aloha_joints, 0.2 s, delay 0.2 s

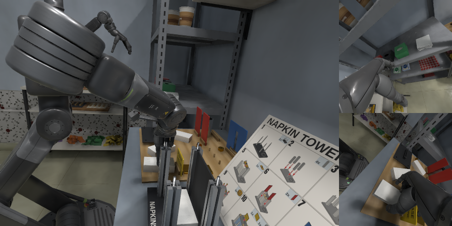R joints 62 91 -90 116 108 -42 -59, 294 -350 56, -3 -7 -100, 37 93 -7, 45, tips 15 6 125, 15 88 126, 6 44 74, -10 40 66, -22 39 59. L joints -7 89 50 116 91 -95 25, 338 426 400, 0 0 -100, -100 0 0, 96, tips 15 12 123, 21 -106 124, 4 -106 125, -13 -107 122, -28 -104 102. Torso joints 338. Base. Camera 39 -859 399, 46 83 -30, 88 -46 9
[-0.120, 1.547, 0.872, 2.030, 1.595, -1.663, 0.442, 1.00, 0.015, 0.012, 0.123, 0.021, -0.106, 0.124, 0.004, -0.106, 0.125, -0.013, -0.107, 0.122, -0.028, -0.104, 0.102, 1.087, 1.587, -1.568, 2.030, 1.886, -0.742, -1.028, 0.47, 0.015, 0.006, 0.125, 0.015, 0.088, 0.126, 0.006, 0.044, 0.074, -0.010, 0.040, 0.066, -0.022, 0.039, 0.059, 0.338, 0.000, 0.000, 0.000]

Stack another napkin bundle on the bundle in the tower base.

[-0.120, 1.547, 0.873, 2.030, 1.595, -1.663, 0.442, 1.00, 0.015, 0.012, 0.123, 0.021, -0.106, 0.124, 0.004, -0.106, 0.125, -0.013, -0.107, 0.122, -0.028, -0.104, 0.102, 1.046, 1.553, -1.595, 1.992, 1.881, -0.682, -1.062, 0.39, 0.015, 0.011, 0.125, 0.015, 0.083, 0.126, 0.006, 0.044, 0.074, -0.010, 0.040, 0.067, -0.022, 0.039, 0.060, 0.338, 0.000, 0.000, 0.000]
